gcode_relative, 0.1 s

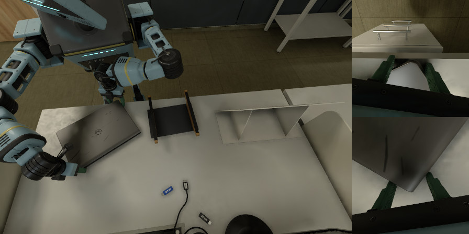R 648 -230 14, -11 5 -99, 44 90 0, 62. L 345 -2 13, 13 -5 -99, 42 91 1, 63. Base. Camera 916 136 774, -45 17 -88, 32 95 2

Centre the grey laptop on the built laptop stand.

T1 G91 G1 X0.0 Y0.0 Z0.0 A0.0 B0.0 C0.0 S59.5
T2 G91 G1 X0.0 Y0.0 Z0.0 A0.0 B0.0 C0.0 S59.8
